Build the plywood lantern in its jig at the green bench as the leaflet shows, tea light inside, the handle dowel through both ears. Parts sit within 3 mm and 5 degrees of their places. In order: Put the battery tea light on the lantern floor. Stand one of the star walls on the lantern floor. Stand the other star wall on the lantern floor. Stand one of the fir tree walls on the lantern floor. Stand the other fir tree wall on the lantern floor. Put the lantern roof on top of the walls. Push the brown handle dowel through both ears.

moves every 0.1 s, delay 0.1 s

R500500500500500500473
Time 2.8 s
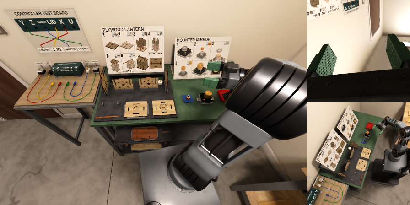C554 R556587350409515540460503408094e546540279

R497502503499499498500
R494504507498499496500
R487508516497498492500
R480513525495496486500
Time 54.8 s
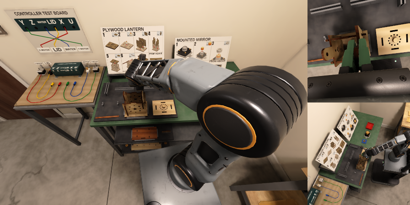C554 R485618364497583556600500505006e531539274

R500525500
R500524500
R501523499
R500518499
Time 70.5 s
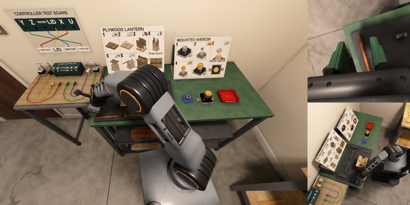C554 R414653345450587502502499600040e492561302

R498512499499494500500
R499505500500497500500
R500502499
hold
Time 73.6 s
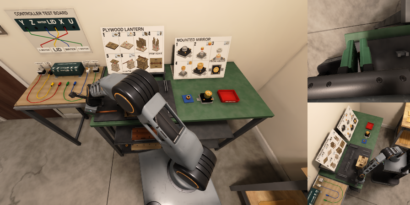C554 R407649348450587497495500600009e491563303

R501459520500501500500
R508467517500501500500
R516475513500501500500
R521484508
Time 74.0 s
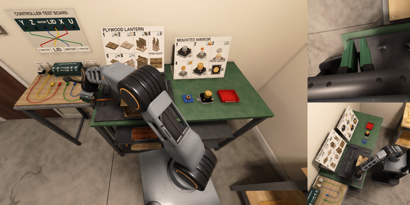C554 R410633355450587498496500600009e495559304

R521490505
R517495503
R511498501
R505500500
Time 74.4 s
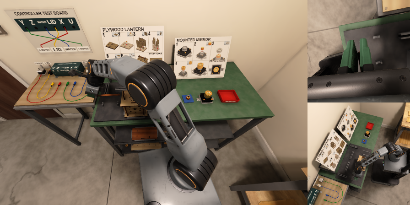C554 R418629357450587498496500600009e500556302

hold
hold
hold
R501500500
R503500500
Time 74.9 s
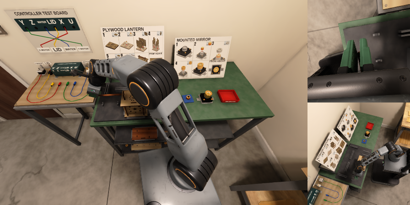C554 R419629357450587498496500600009e500556302

R504499500
R505499501
R505500501
R504500500
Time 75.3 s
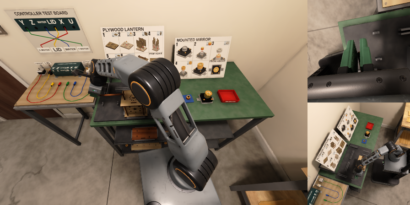C554 R421629357450587498496500600009e501555302

R504500500
R504500500
hold
hold
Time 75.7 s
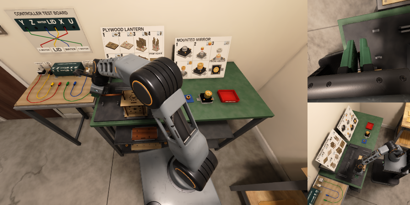C554 R422629357450587498496500600009e502554302

hold
R505500500
R512500501
R517500501
R519500501
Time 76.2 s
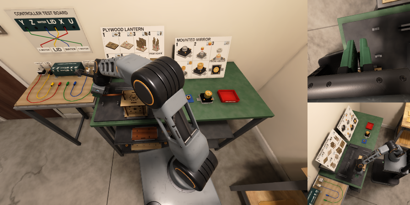C554 R425629357450587498496500600009e505553301

R520500501
R520500501
R520500502
R520500502
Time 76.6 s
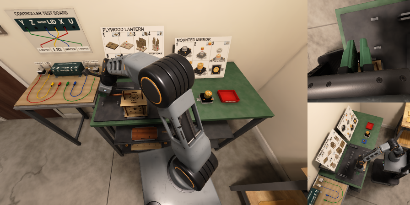C554 R434629358450587498496500600009e509550300

R520500501
R519500501
R515500501
R510500501
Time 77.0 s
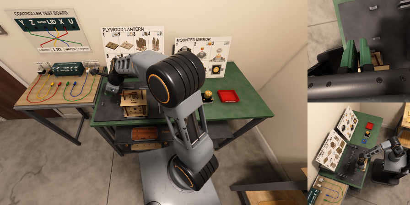C554 R442629358450587498496500600009e513548298

R505500500
R502500500
hold
hold
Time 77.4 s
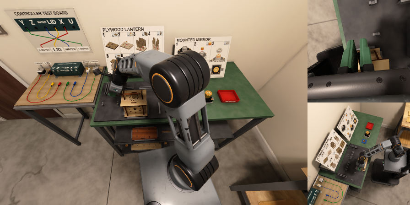C554 R444629358450587498496500600009e514548298

R501500500
R503500500
R505500501
R505500501
R505500500
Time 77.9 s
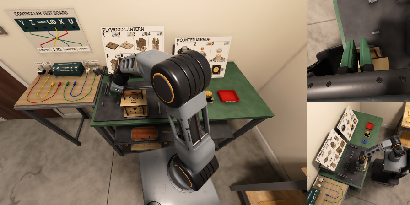C554 R446629359450587498496500600009e514547298

R506500500
R506499500
R498500500
hold
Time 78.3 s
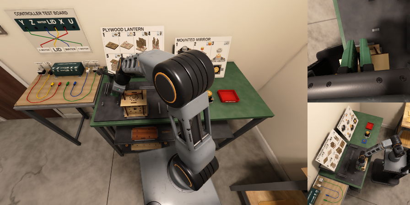C554 R447629359450587498496500600009e515547297

hold
hold
hold
hold
R503500500
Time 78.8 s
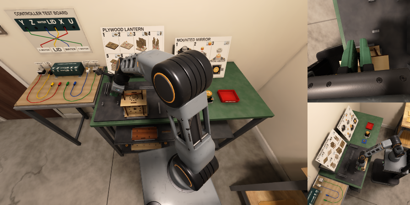C554 R447629359450587498496500600009e515547297

R506500500
R507500501
R507500501
R508500501
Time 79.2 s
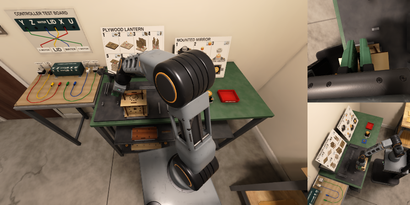C554 R449629359450587498496500600009e516547297

R508500500
R507500500
R505500500
R503500500
